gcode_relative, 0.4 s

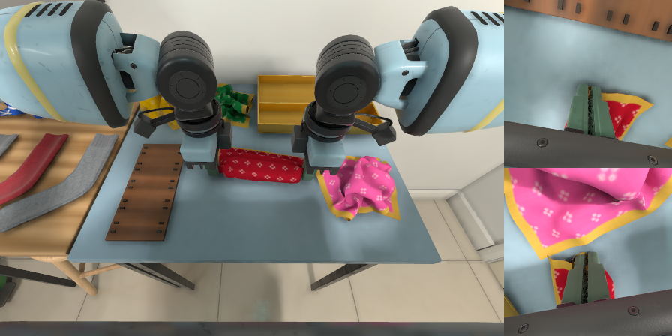R 484 -112 17, 0 0 -100, -100 4 1, 3. L 494 79 18, 0 -1 -100, 100 -3 0, 3. Base. Head 0 54. Camera 243 0 369, 58 0 -81, 0 -100 0

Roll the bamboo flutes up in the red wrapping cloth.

T1 G91 G1 X-1.1 Y0.0 Z2.5 A0.0 B0.0 C0.0 S1.0
T2 G91 G1 X0.0 Y0.0 Z2.4 A0.0 B0.0 C0.0 S5.5
